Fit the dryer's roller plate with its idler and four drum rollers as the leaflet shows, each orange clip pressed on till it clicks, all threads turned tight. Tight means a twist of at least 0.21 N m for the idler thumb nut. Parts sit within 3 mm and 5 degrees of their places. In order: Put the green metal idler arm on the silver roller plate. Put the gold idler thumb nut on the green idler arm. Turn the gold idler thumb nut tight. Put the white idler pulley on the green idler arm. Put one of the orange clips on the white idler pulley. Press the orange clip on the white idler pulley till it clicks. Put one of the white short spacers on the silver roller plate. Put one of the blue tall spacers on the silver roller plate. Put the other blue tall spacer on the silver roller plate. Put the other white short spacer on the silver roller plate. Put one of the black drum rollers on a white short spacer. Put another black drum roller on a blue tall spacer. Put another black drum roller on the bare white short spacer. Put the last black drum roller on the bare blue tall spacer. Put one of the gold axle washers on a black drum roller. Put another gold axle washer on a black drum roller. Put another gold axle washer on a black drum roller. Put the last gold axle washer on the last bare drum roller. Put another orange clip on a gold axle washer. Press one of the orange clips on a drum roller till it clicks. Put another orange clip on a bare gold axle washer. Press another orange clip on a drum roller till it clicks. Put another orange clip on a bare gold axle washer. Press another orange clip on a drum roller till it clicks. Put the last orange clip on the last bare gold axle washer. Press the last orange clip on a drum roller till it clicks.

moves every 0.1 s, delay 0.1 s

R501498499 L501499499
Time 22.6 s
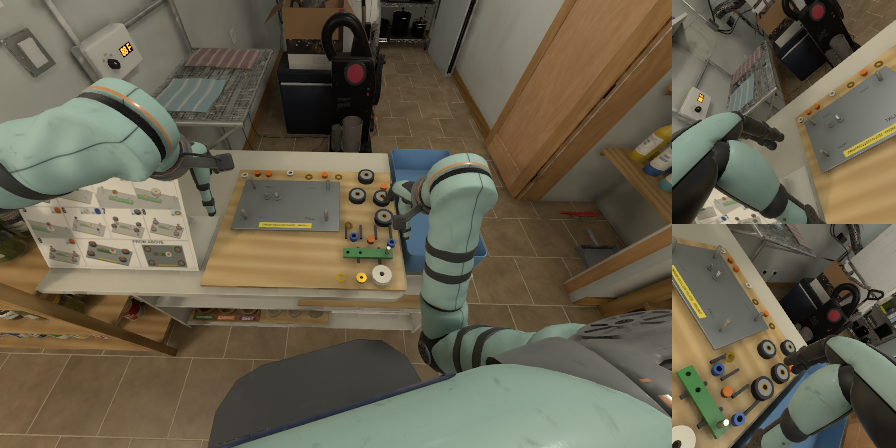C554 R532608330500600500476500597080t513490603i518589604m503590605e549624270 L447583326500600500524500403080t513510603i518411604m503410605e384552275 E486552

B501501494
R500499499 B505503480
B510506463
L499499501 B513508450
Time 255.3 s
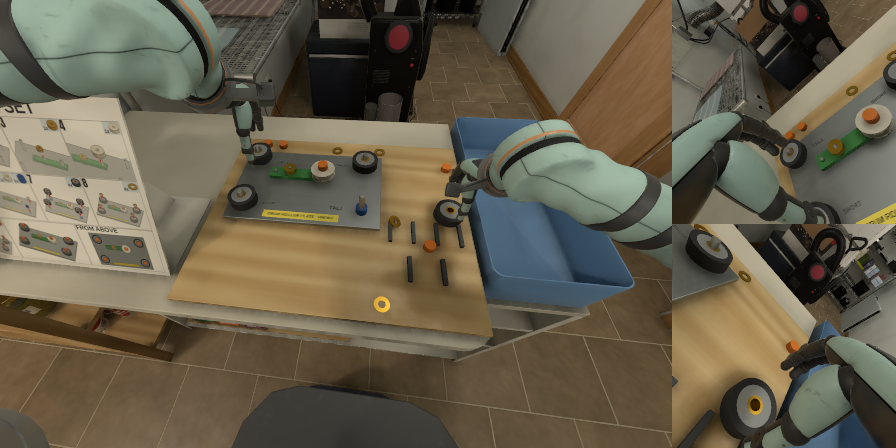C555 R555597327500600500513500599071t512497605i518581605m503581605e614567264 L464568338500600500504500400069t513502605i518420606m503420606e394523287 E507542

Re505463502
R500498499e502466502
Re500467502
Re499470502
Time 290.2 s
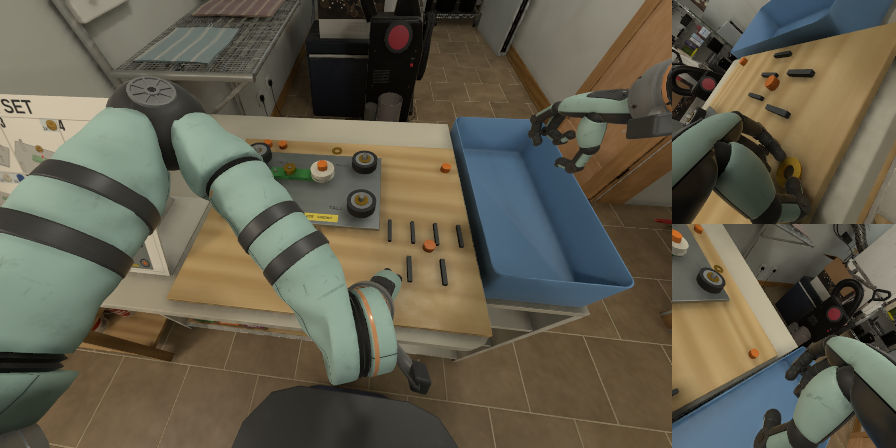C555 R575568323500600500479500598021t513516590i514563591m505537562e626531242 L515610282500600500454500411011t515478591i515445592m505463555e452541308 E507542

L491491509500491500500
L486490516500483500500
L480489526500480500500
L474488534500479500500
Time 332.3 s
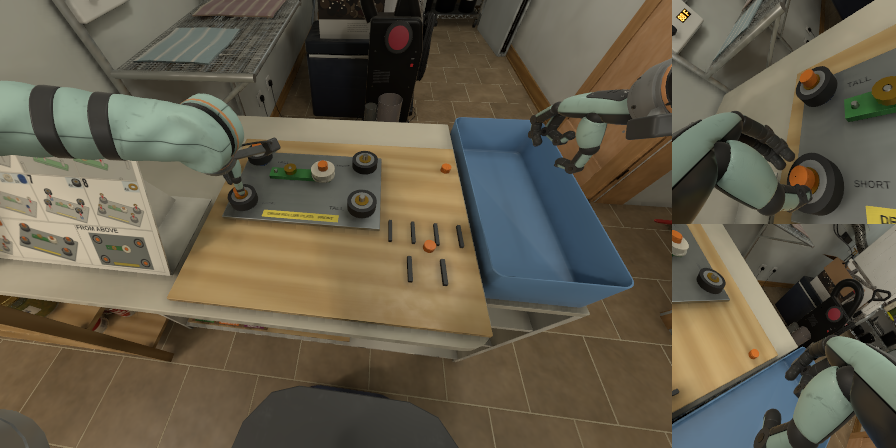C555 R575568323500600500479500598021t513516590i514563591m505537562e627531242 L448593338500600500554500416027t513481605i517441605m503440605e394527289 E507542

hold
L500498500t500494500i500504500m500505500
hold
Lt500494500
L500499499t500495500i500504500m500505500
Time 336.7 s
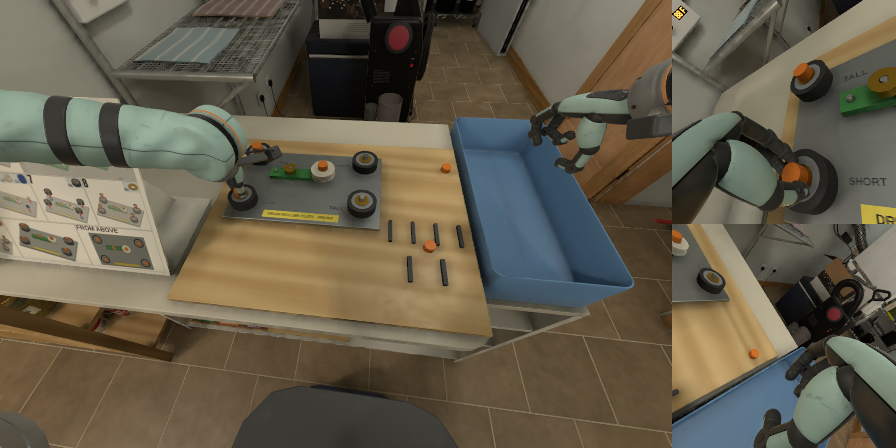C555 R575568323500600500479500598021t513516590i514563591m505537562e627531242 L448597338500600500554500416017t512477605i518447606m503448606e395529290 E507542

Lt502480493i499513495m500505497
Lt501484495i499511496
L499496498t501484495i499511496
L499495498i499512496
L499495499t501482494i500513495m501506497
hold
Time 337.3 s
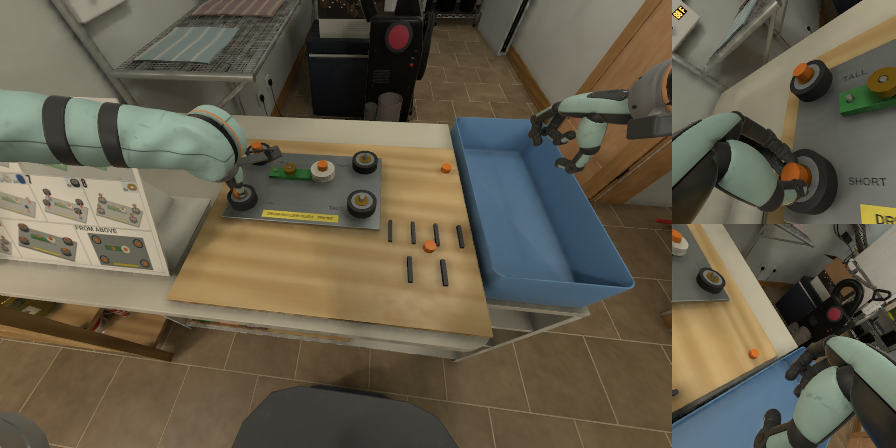C555 R575568322500600500479500598021t513516590i514563591m505537562e627531241 L448596337500600500554500416014t513475604i517449605m503448605e395528290 E507542

hold
Rt500500501i500501502 Lm500506498
Rt501496506i500506508m500501508
Rt501488513i501517513m499511528
Rt501479512i503522510m498535540
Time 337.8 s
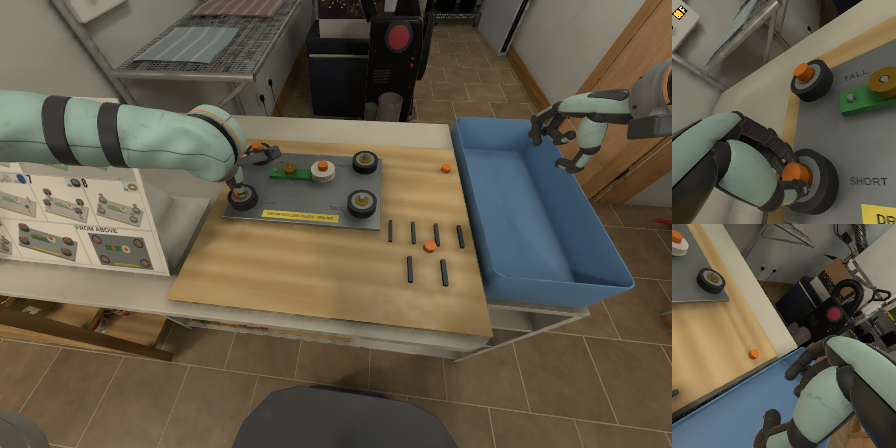C555 R575568322500600500479500598023t513515592i514565594m505536564e627531241 L448596337500600500554500416014t513476604i519449605m503449605e395528290 E507542

Rt499480507i503518504m499546534
Rt499485501i503507501m500539516
hold
Rm500512499
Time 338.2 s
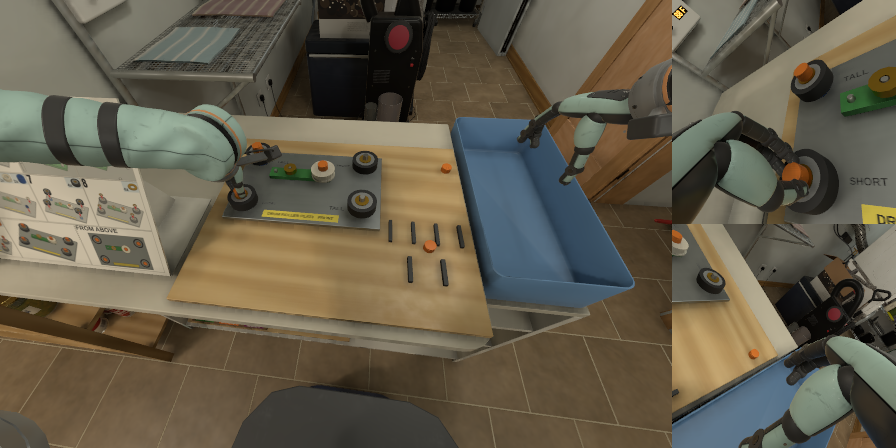C555 R575568322500600500479500598077t514493604i516588604m504577606e627531241 L448596337500600500554500416014t513476604i519449605m503449605e395528290 E507542

Ri501502500
hold
R494501496500499500500t499509501i500493500m500492500 L500495498t501490497i499506498m500503499
R483507491500497500500t499515501i500488501m500487500 Lt501500500i500500501m500501500
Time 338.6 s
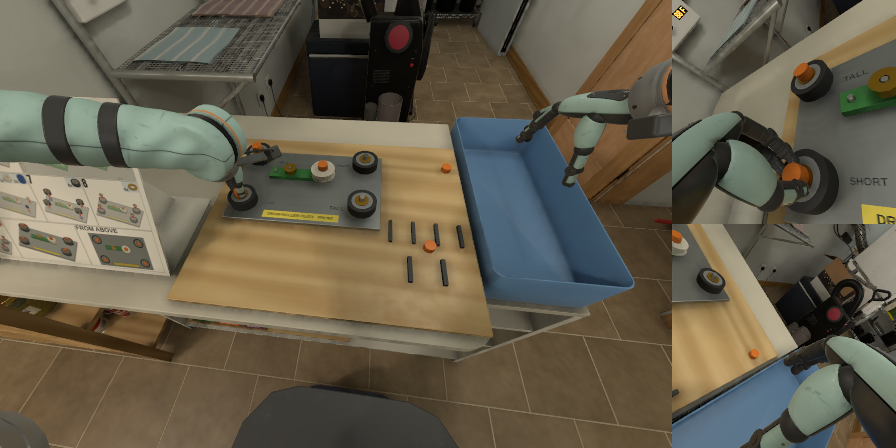C555 R575568322500600500479500598080t513490603i518588605m504589605e627531241 L448596337500600500554500416014t513476604i519449605m503449605e395528290 E507542

R472515487500496500500t499515500i500488500m500487500 L500495499t500501500i500499500m500499500
R465523484500496500500t500511500i500489500m500488500 L500495499t500501500i500499500m500498500
R463529484500495500500t500511500i500489500m500488500 L501492499t500501500i500499499m500498500
R464532484500495500500t500507500i500495500m500495500 L503486500500501500500t500502499i500498499m500497499
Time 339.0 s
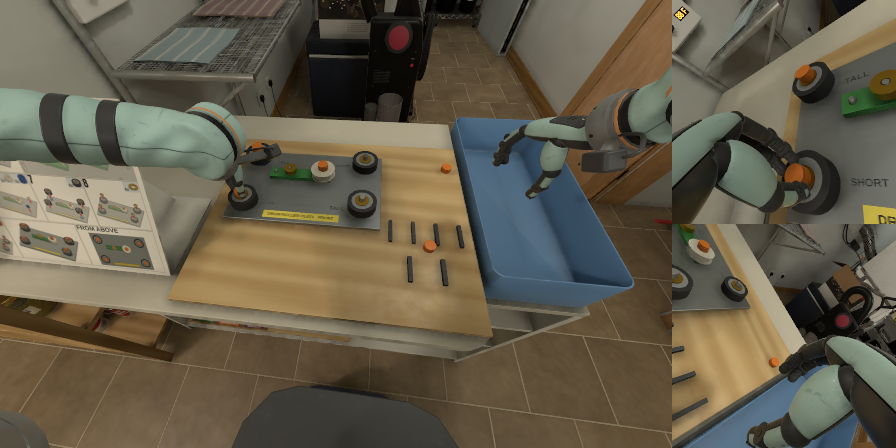C555 R564575318500600500474500596056t512506604i518574605m504575605e626533246 L448595338500600500554500416018t513478605i519447606m503447606e395528290 E507542

R464533484500496500500t500506500i500495500m500495500 L504478501500509500500t500507500i500491500m500491500
R464533484500495500500t500502500i500499500m500499500 L505469502500522500500t500506500i499491500
R468529486500495501500t501506500i500496500m500498500 L505468502500530500500
R477521489500496501500t500499500i500499500m499500500 L504474501500533500500t500501500
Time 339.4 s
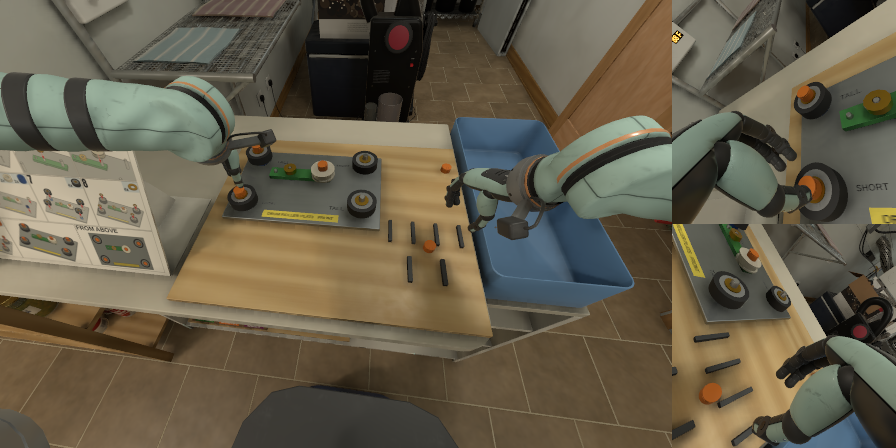C555 R548590311501600500467501594042t513513604i518567605m504567605e622541255 L450586339500600500539500408029t513482604i519440606m503440605e392525286 E507542

R486511493501496500500t500504500i500496500m500498500 L503483501501526500500
R494504496t500498500i500499500 L502492501501512500500
Rt500499500
L501499499
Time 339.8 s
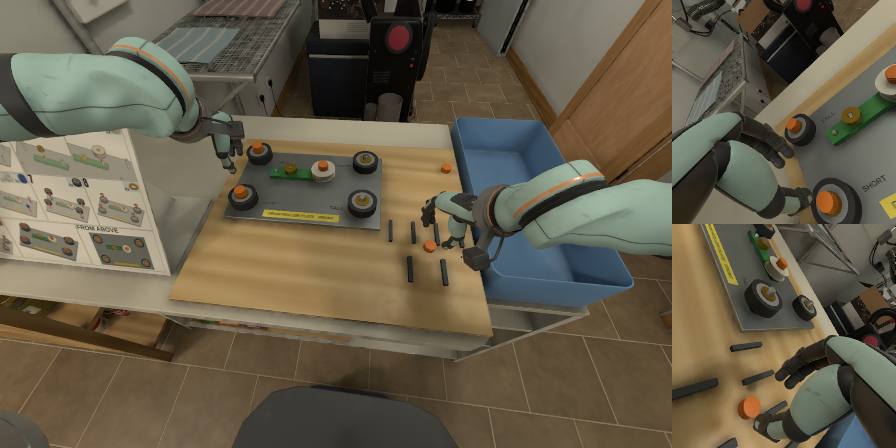C555 R541597309500600500462500592037t513515605i518564605m504566605e620547260 L451579340499600501504501400033t513483604i518438605m503438606e387525281 E507542

hold
hold
R500508499t500503500i500497500m500498500
R500518499t500505500i500495500m500495500
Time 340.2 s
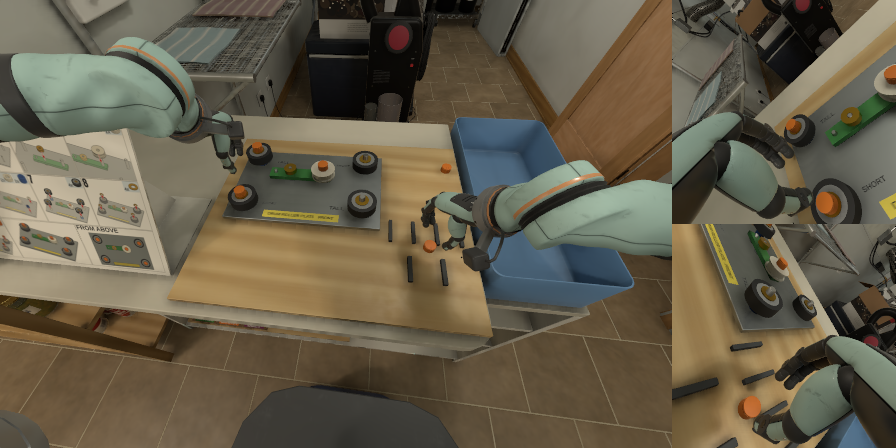C555 R541597309500600500462500592038t513514605i518565605m504565605e620547260 L451579340500600501504501400033t513483604i518438605m503438606e386525281 E507542

R500519499i500495500
R500515500t500505500i500494500m500495500
R500511499t500504500i500494500m500495500
R500507499t500504500i500494500m500495500
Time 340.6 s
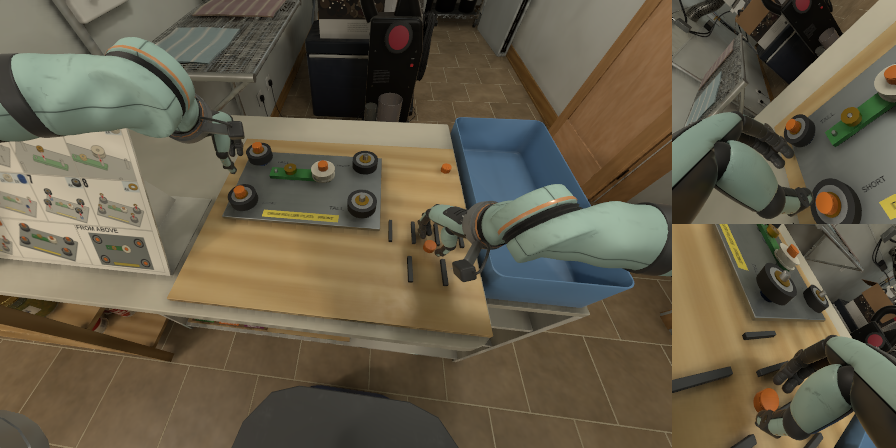C555 R541606309500600500462500592027t513519605i518558606m504560605e619552260 L451579340500600500505500400033t513483604i518438605m503438606e386525281 E507542

R500502499t500504500i500494500m500495500
Rt500505500i500494500m500495500
Rt500505500i500494500m500495500
R500499499t500499500i500499500m500495500
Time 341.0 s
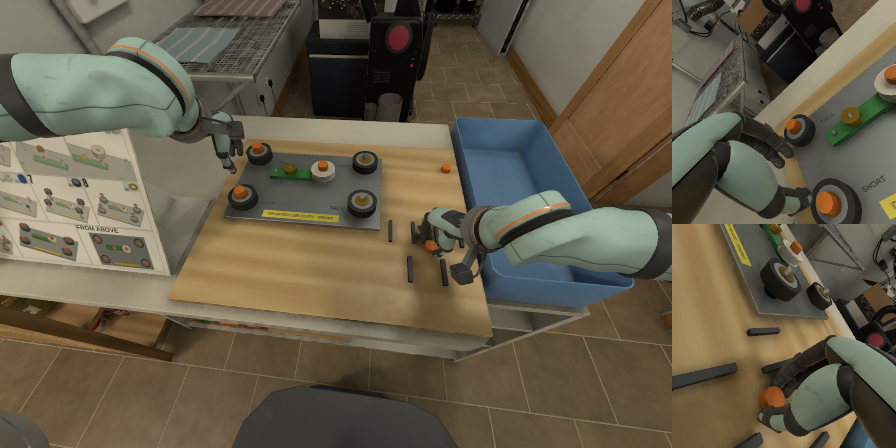C555 R541607309500600500462500592018t513522605i518553606m504553605e620554260 L451579340500600501505501400033t513483604i518438605m503438606e386525281 E507542

Ri500500499m500495500
Rt500503499i500496499m499500500
R500498499t500510498i500493498m500501499
R498492500t501513497i500491498m500500499
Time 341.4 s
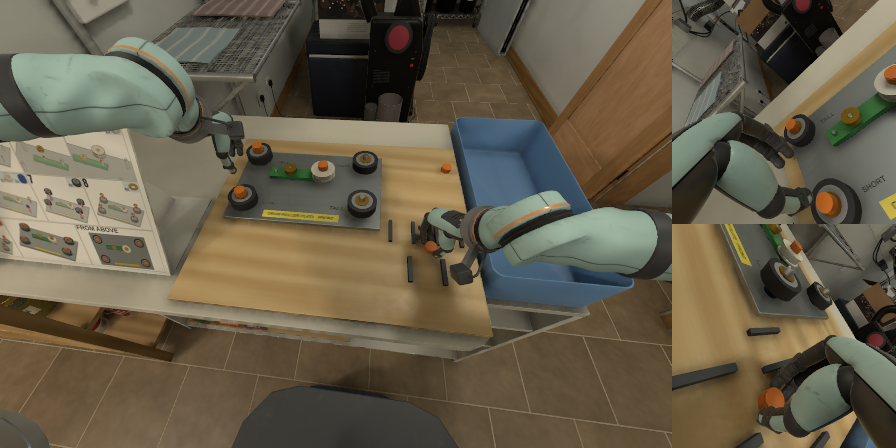C555 R541607309500600500462500592017t513521605i518552606m503550605e619554260 L451579340500600500505501400033t513483604i518438605m503438606e386525281 E507542

R496486502t501510498i500493498
R489480506m500498499
R481476511t502509498i499492497
R473475516
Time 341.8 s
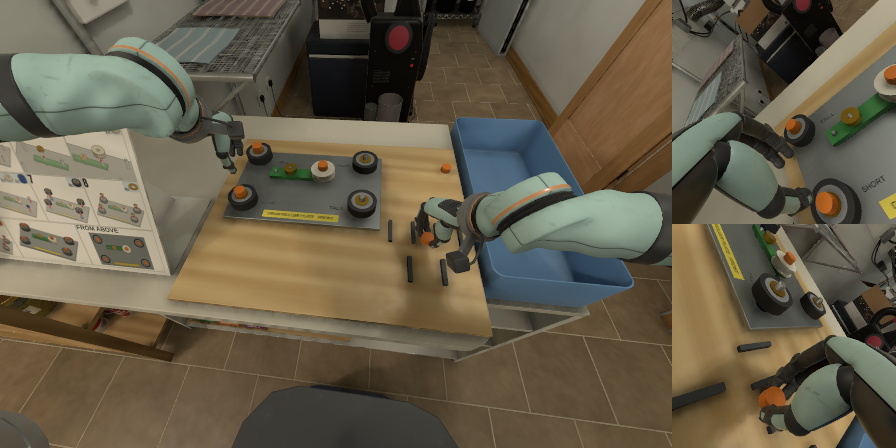C555 R537601311500600500462500592015t512524605i519551606m503551605e618551263 L451579340499600501505501400033t513483604i518438605m503438606e386525281 E507542

R469476520t502510498
R466478521i499492498
R465481521t502511498i499491498m500498500
R465484521t503512497i499490497
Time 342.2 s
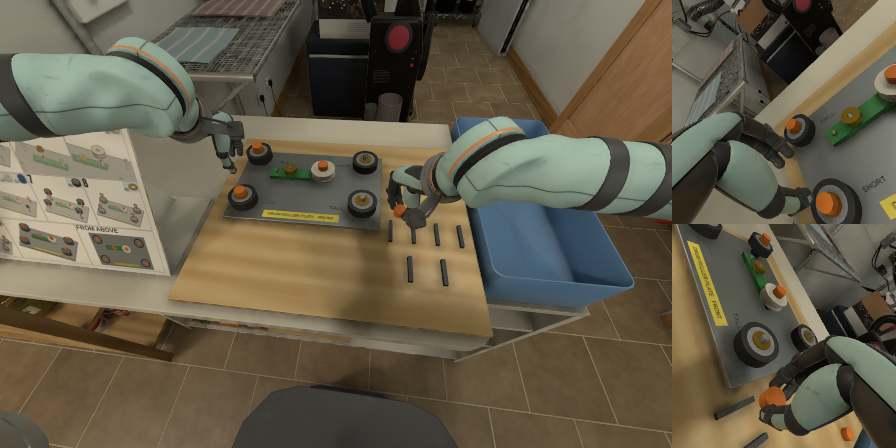C555 R524591320501600500462500592015t512524605i518551606m503551605e606547275 L451579339500600500505501400033t513483604i518438605m503438606e386525281 E507542

R468487520i499489496m500497499
R475492516t503512497
R484496510
R493498504t502513496
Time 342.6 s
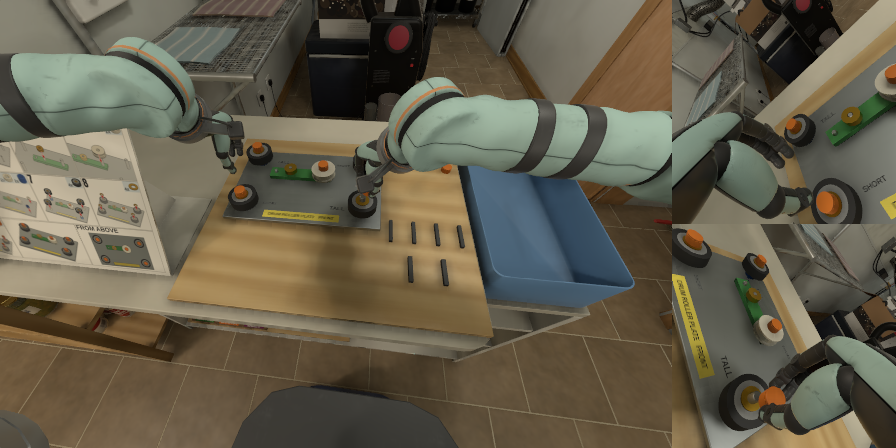C555 R511587329501600499462501592014t513524605i518551606m503550605e593545285 L451579339500600500505501400033t513483604i518438605m503438606e387525280 E507542

hold
hold
R501498499500500501500
hold
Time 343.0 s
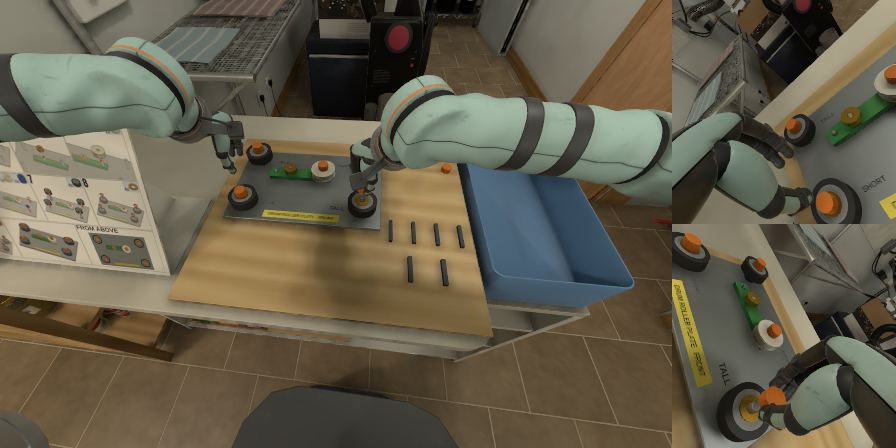C555 R510587330500600500462500592014t513524605i518551606m503550605e590545286 L451579339500600501505501400033t513483604i518438605m503438606e386525281 E507542

R501503499500500501500
R501510499499500502500
R501512499499500502500
R501508499
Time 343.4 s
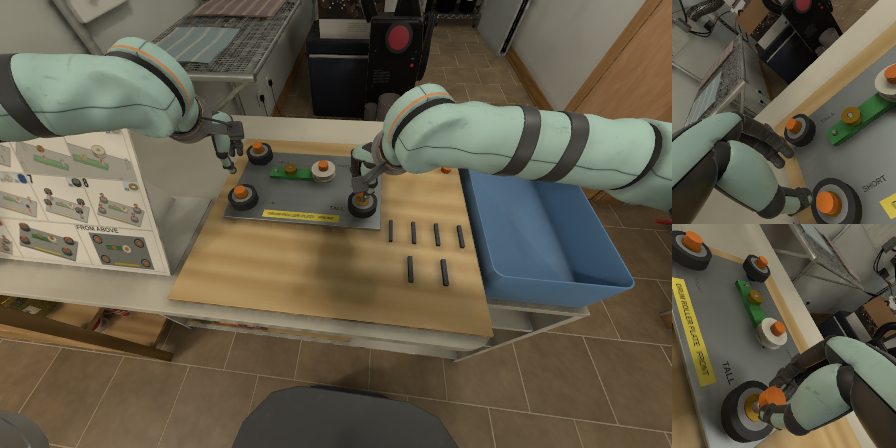C555 R510590330498600499462500592014t513524605i518551606m503550605e591547285 L451579339500600500505501400033t513483604i518438605m503438606e386525281 E507542

R501504499
R501503499
hold
R500500499
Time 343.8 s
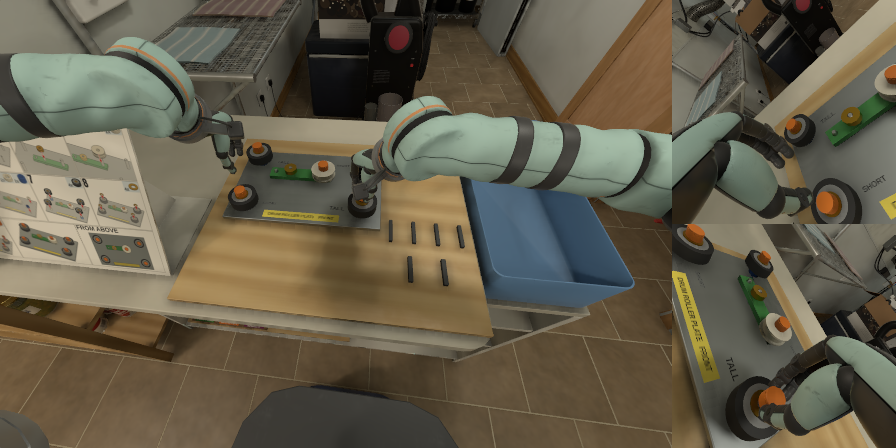C555 R510593330498600499462500592014t513524605i518551606m503550605e591550285 L451579339500600501505501400033t513483604i518438605m503438606e386525281 E507542

hold
hold
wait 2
R501500498t501506499i500494499m500499500
R501501498t500499500i500499500m500499500
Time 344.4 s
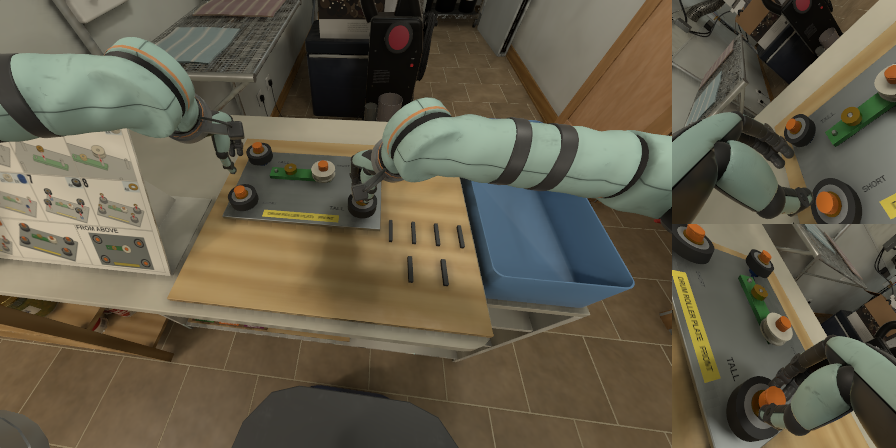C555 R510593330498600499462500592014t513524605i518551606m503550605e591550285 L451579339500600501505501400033t513483604i518438605m503438606e386525281 E507542

R501501499i500501500m500501500
Rt500499500i500502500m500502500
R501499498500500499500t500499500m500503500
R501497497501500498500t500498500i500503500m500503500
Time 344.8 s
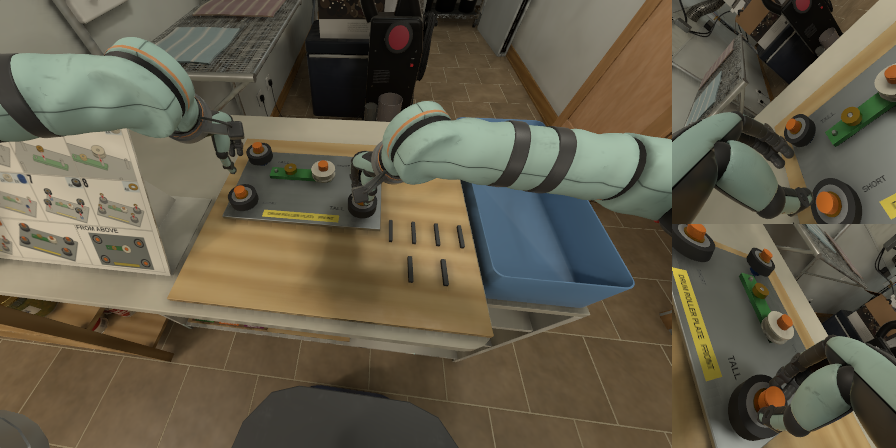C555 R510594330498600499462500592018t513522605i518553606m503552605e591551285 L451579339500600500505501400033t513483604i518438605m503438606e386525280 E507542

R500492498501500498500t500495500i500508499m500507500
R499488498t500496500i499506499
R500491498t500499499
hold
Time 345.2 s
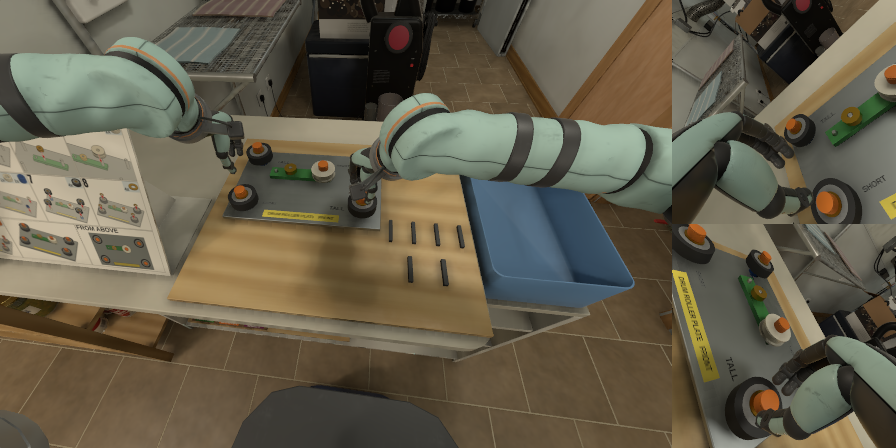C555 R510591329500600500462500592028t513518605i518560606m503558605e591548286 L451579339500600501505501400033t513483604i518438605m503438606e386525281 E507542

Rt500501500m500501500
hold
Rt500502500i500496500m500498500
R500498499t500505500i500494500m500496500
R499497499t500505500m500496500
Rt500504500i500494500m500495500
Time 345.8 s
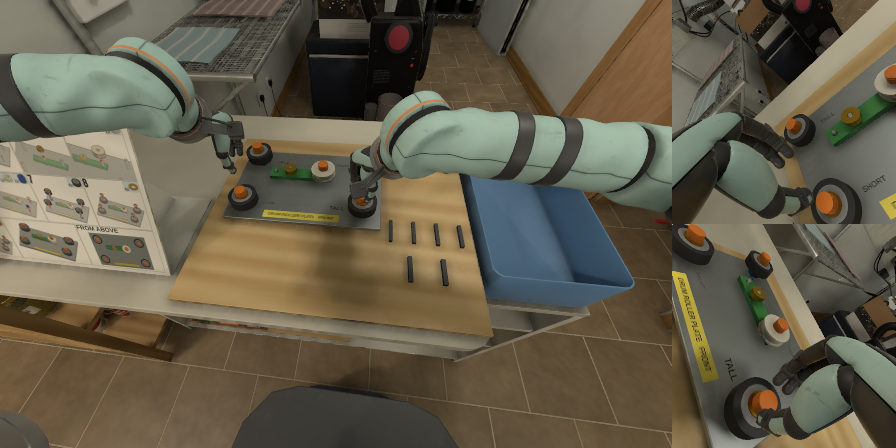C555 R510591329500600500462500592024t513520604i517557606m503558605e591548286 L451579339500600500505501400033t513483604i518438605m503438606e386525281 E507542

R501499499t500504500i500494500m500495500
R501500499t500504500i500494500
R501501498t500504500i500494500m500495500
R500503498t500504500i500494500m500495500
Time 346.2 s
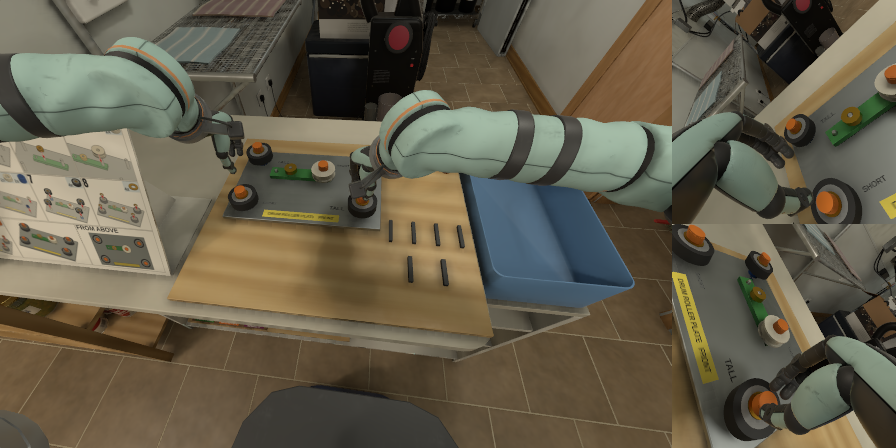C555 R510591329500600500462500592013t513526604i517550606m503552605e590548286 L451579339500600501505501400033t513483604i518438605m503438606e386525281 E507542

R500505499t500504500i500493500m500495500
R501507499t500505500i500498499m500495500
R501509498t499500500m500496501
Rm500497501
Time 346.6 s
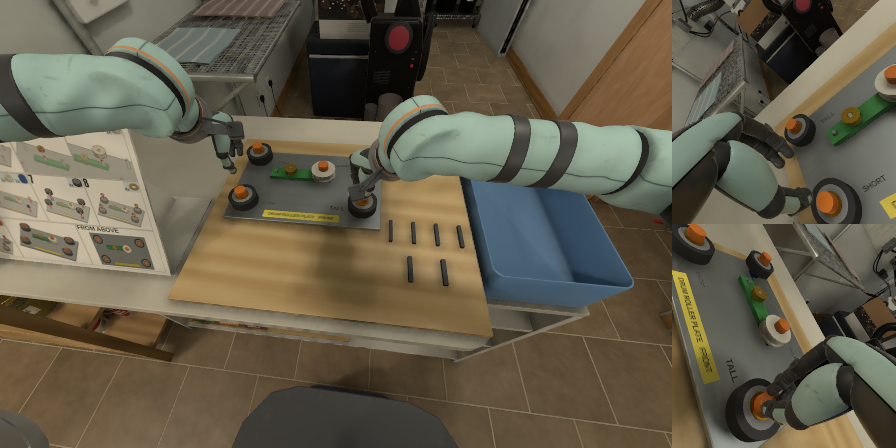C555 R509592330500600500462500592005t513528605i517546606m503546604e590549286 L451579340500600501505501400033t513483604i518438605m503438606e387526281 E507542

Rt500502499i500498499
Rt501509498i500494498m501500500
Rt501515496i500490497m500499500
Rt502518494i499489496m500498499
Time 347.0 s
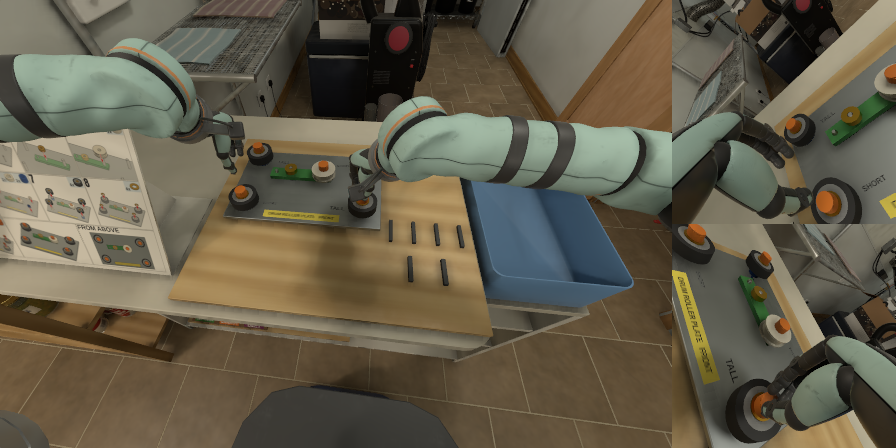C555 R509592330500600501462500592004t513528605i518546605m503544604e590549286 L451579340500600500505500400033t513483604i518438605m503438606e387526281 E507542

R501502498t501510496i499494497m500502500
R501496499t500498499i500505499m500511501
R502495500t501489500i500513500m500515502
R503495500t500486501i500513500m500514502
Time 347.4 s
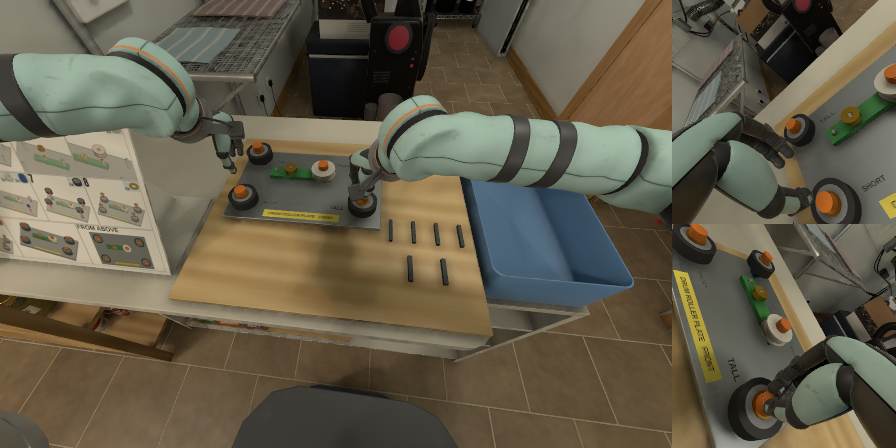C555 R509592329500600500462500592002t512532604i518548605m503546604e590548286 L451579340500600500505500400033t513483604i518438605m503438606e387526281 E507542

R502497498t500489501m500508501
Rm500504500
R501500499i500501500e500499500
R501501500
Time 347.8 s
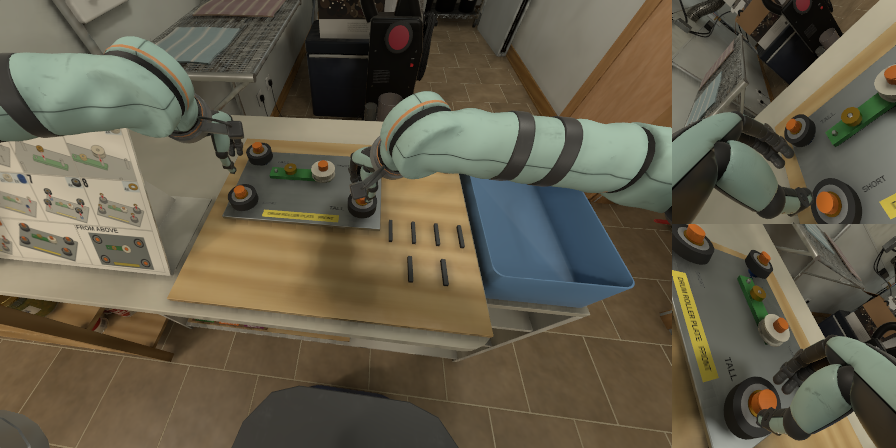C555 R510591329500600500462500592028t513519605i518560605m503560606e591548286 L451579339500600501505501400033t513483604i518438605m503438606e386525281 E507542

R501503499
R500505498
R500505499
R501504499
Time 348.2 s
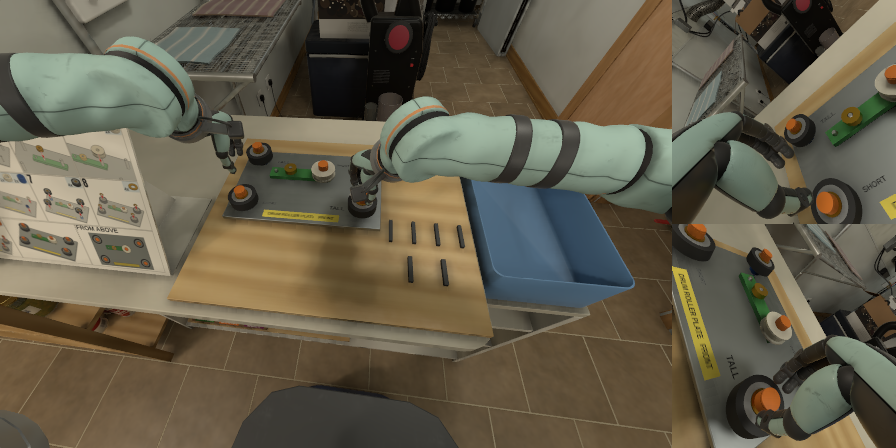C555 R510593329500600500462500592029t513518605i518560606m503560605e591548286 L451579339500600500505501400033t513483604i518438605m503438606e386525280 E507542

R501502499
hold
hold
Rt500504500i500496500m500497500
Rt500506500i500494500m500495500
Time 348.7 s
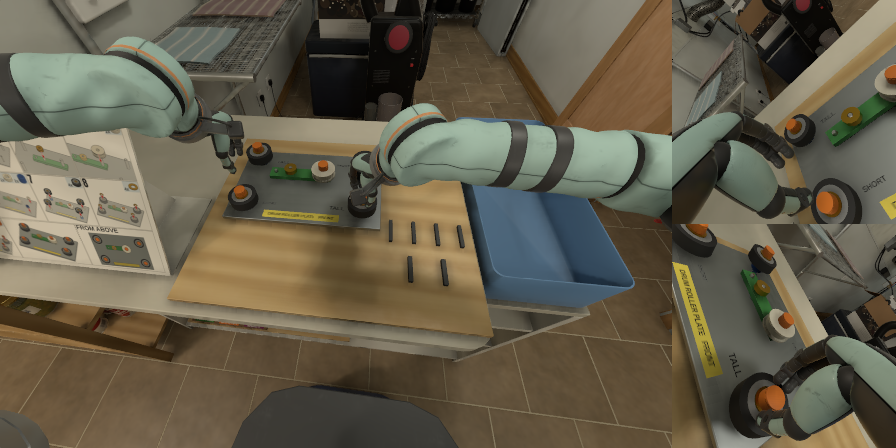C555 R510595329500600500462500592029t513518605i518560606m503560605e591549286 L451579339500600501505501400033t513483604i518438605m503438606e386525280 E507542

Ri500494500m500495500
Rt500505500i500494500m500495500
Rt500499500i500494500m500495500
Rt500499500i500494500m500495500
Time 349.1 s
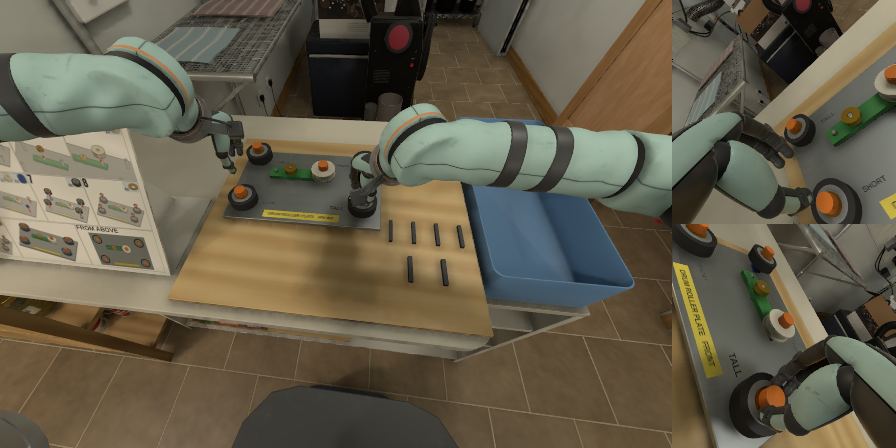C555 R510595329500600500462500592019t513523605i518554606m503555605e591549286 L451579339500600501505501400033t513483604i518438605m503438606e386525281 E507542

Ri500499500m500495500
Ri500500499m500495500
R501499498m500494500
Rt501507499i500493499m500498499
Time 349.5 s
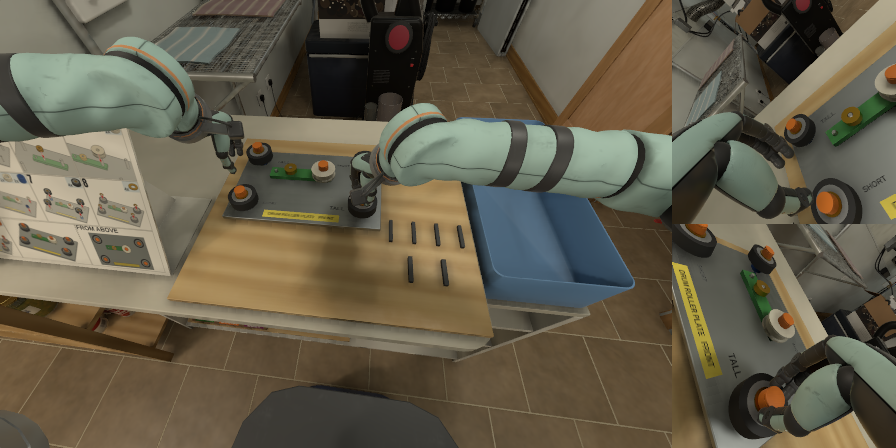C555 R510595330500600500462500592017t512522605i518553606m503550606e591549285 L451579339500600500505500400033t513483604i518438605m503438606e386525280 E507542

Rt501514496i499488497m500497497
Rt502520494i499484495m501494496
Rt502520493i499484494
R501496498t502518494
R500494498t502518494
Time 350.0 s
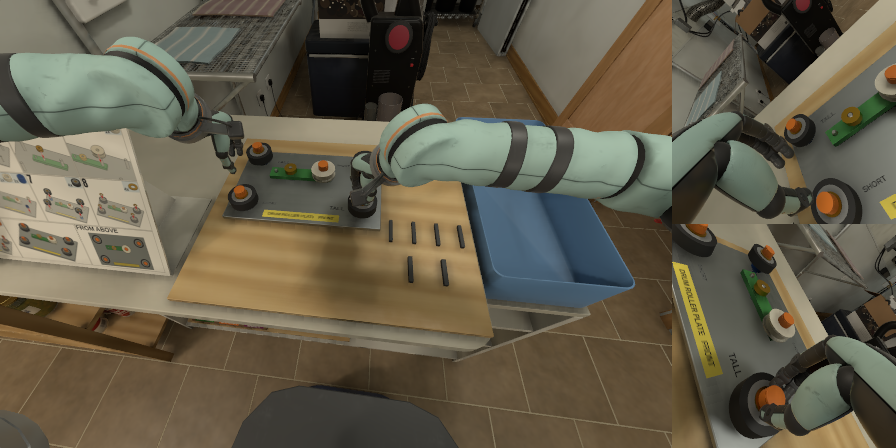C555 R510595329500600500462500592013t513524604i518551606m504549605e591549285 L451579339500600500505500400033t513483604i518438605m503438606e386525280 E507542

Rm500494497
hold
hold
Rt501510498i499492498m500497499
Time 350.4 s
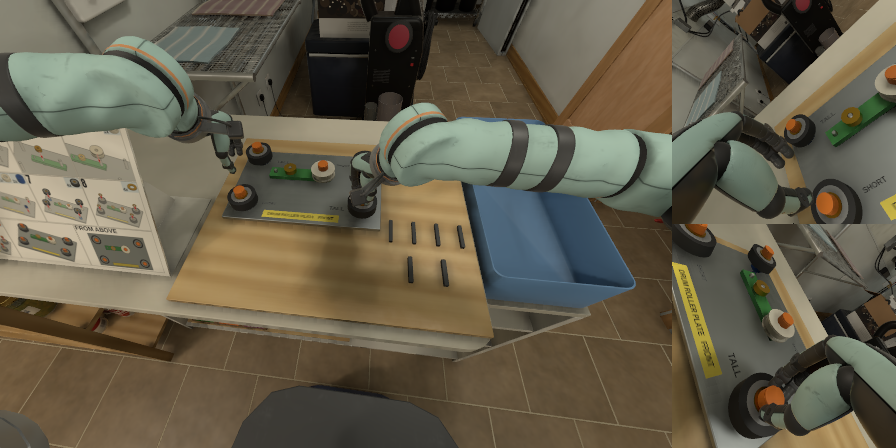C555 R510594329500600500462500592013t513524605i519551606m504549605e591549285 L451579339500600500505500400033t513483604i518438605m503438606e386525280 E507542

Rt501500500i500499500m501500500
Rt500499500i500501500m500501500
Rt500499499i500501499m500501499
Rt500498499i500502499m500501499
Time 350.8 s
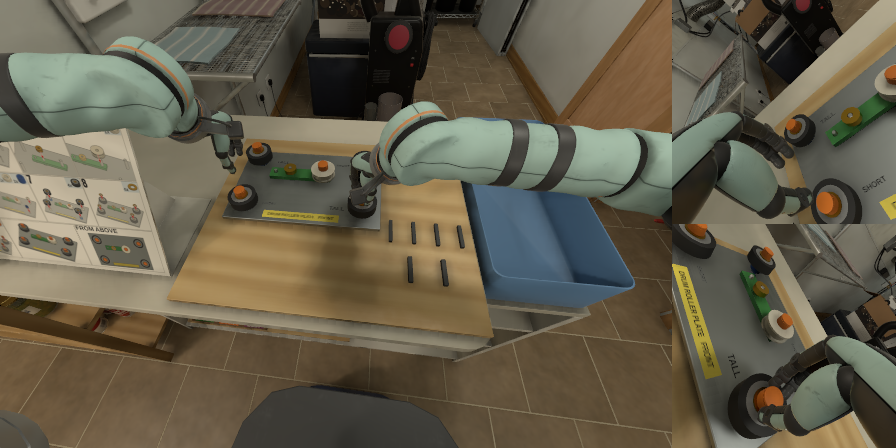C555 R510594329500600500462500592017t513522605i519553607m504551606e591549285 L451579339500600501505501400033t513483604i518438605m503438606e386525280 E507542

Rt500498499i500502499m500502499
R501498499t500493500i499510499m500510499
Rt500490500i499512499m500515499
Rt500493501i499510500m500512500
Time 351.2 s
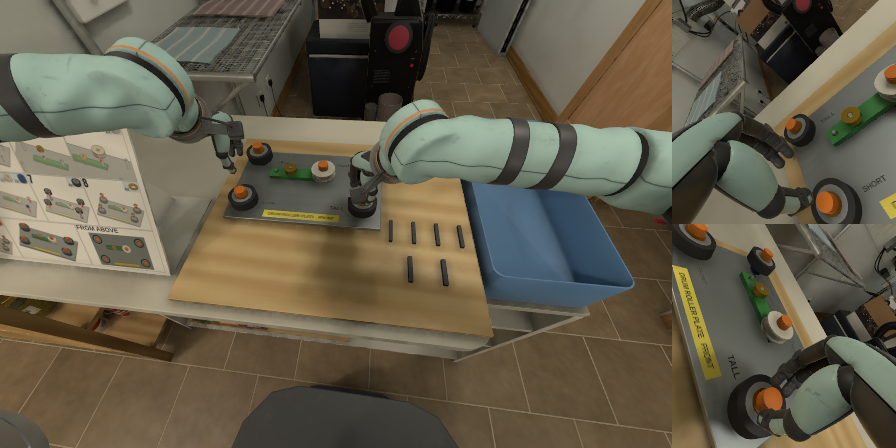C555 R510594329500600500462500592027t513518604i519559605m504557605e591549286 L451579339500600500505501400033t513483604i518438605m503438606e386525280 E507542

Rt500497500i499504500m500505500
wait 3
R501498498
R504494500
R509488504
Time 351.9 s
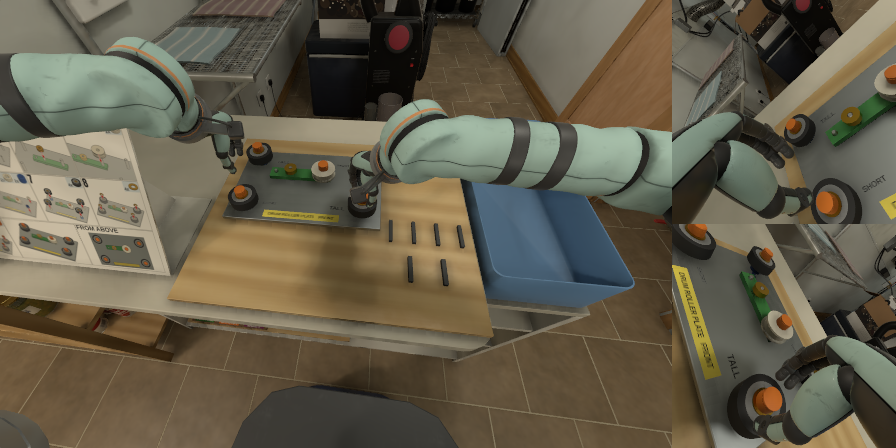C555 R510594329500600500462500592039t513514604i518565605m504565605e591549285 L451579339500600500505501400033t513483604i518438605m503438606e386525281 E507542

R518486510500504500500
R529488517500510500500
R538491522501514500500
R542494524500515500500
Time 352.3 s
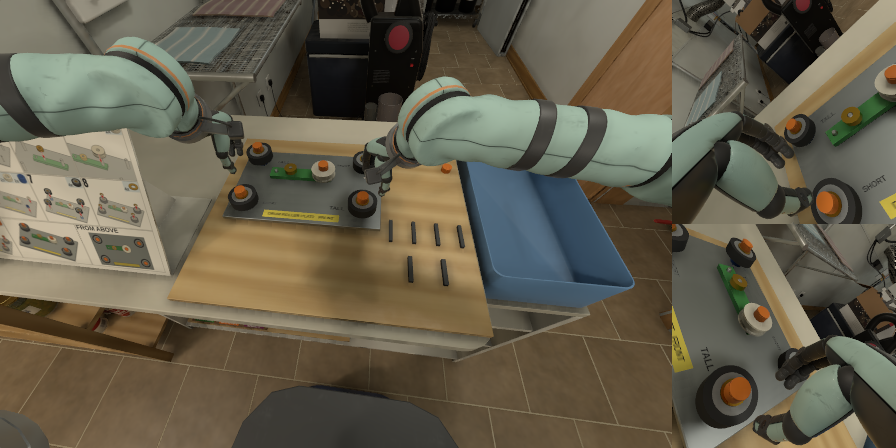C555 R518589334500600499469501595039t513514604i518565605m504565605e595546283 L451579339500600501505501400033t513483604i518438605m503438606e386525281 E507542

R543498525500515500500
R543500525501515500500
R542502524501515499500
R542505524500515499500
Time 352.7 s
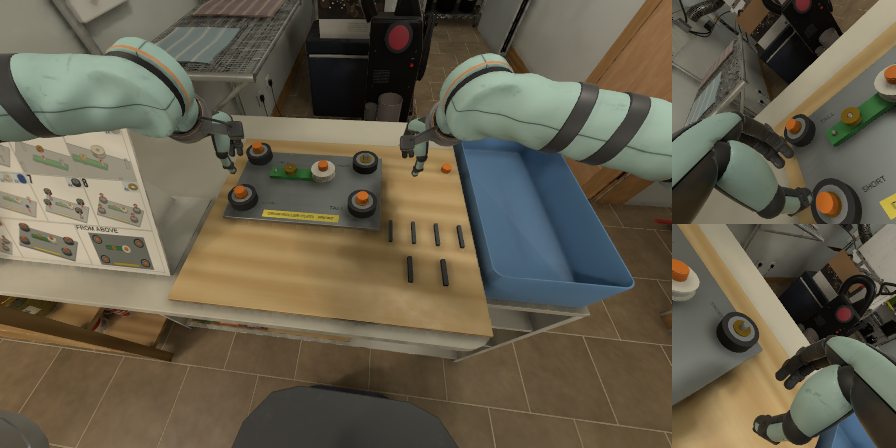C555 R537588346499600500491500600039t513514604i518565605m504565605e601545279 L451579339500600501505501400033t513483604i518438605m503438606e386525280 E507542

R542508524500515500500
R541511524501515500500
R535513520501515499500
R524513513501515499500
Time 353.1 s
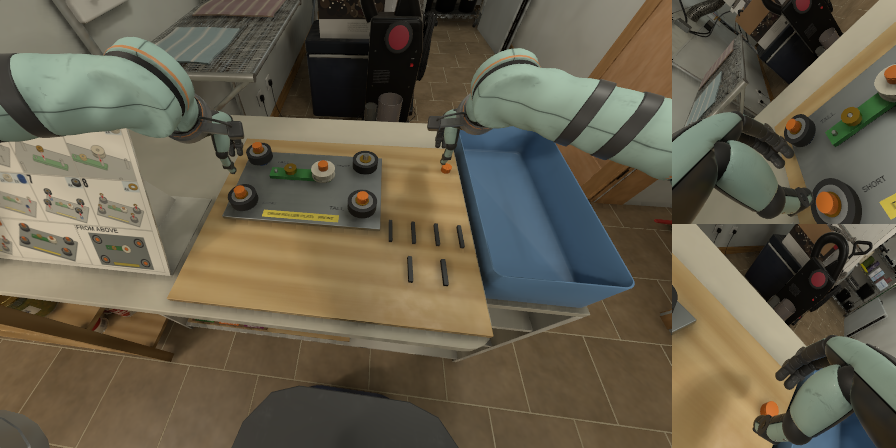C555 R555592357499600499514501599039t513514604i518565605m504565605e603547278 L451579339500600501505501400033t513483604i518438605m503438606e386525280 E507542

R513509507501512500500
hold
hold
hold
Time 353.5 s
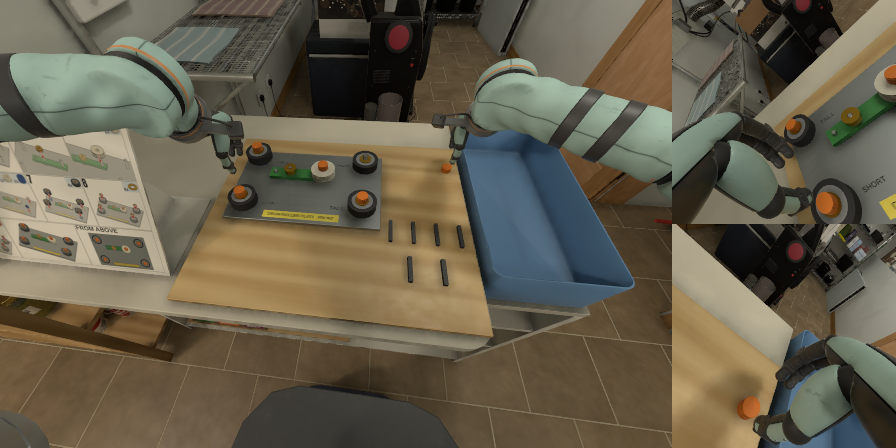C555 R562597361499600500530501595039t513514604i518565605m504565605e602549279 L451579339500600501505501400033t513483604i518438605m503438606e386525280 E507542

hold
R500509499t500505500i500495500m500496500
R500519499
R500519499i500495500m500496500
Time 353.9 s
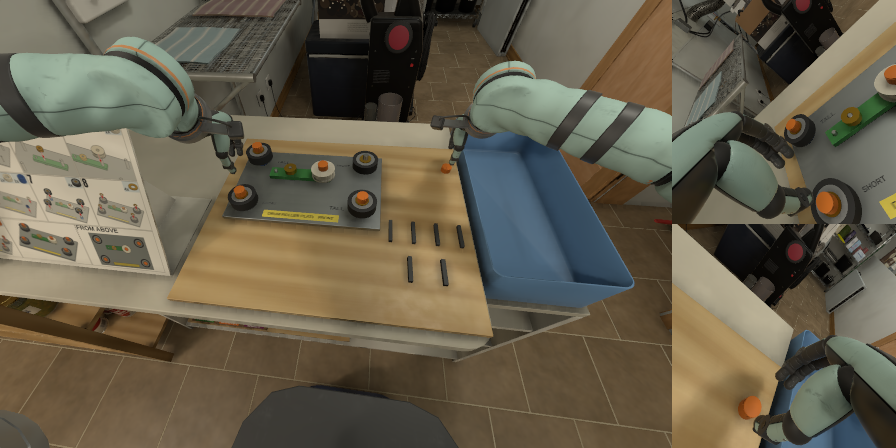C555 R562599361500600500530500595038t513514604i518564605m504565605e602550279 L451579339500600501505501400033t513483604i518438605m503438606e386525281 E507542

R500515499t500504500i500495500m500496500
R500511499t500503500i500496500m500496500
R500507499t500503500i500495500m500496500
Rt500503500i500495500m500496500
